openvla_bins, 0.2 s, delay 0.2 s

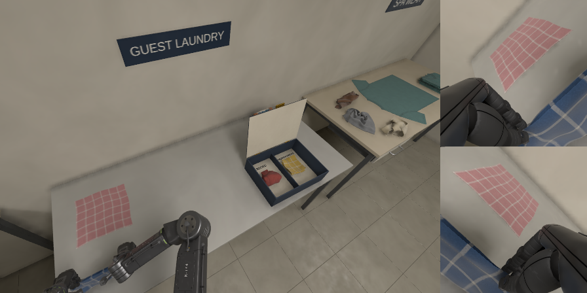R -404 482 878, -2 67 75, -50 -65 57, 0, tips 12 28 105, 18 41 105, 3 40 106, -10 38 102, -23 40 92. L -579 548 811, -3 66 75, 44 68 -59, 0, tips 13 -28 105, 18 -39 105, 3 -42 105, -11 -38 102, -24 -40 92. Base. Camera 1116, 5 -64 -77

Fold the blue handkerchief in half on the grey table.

122 124 141 126 129 127 0 128 128 128 128 128 128 128 128 128 128 128 128 128 128 128 122 124 140 126 129 127 0 128 128 128 128 128 128 128 128 128 128 128 128 128 128 128 128 128 128
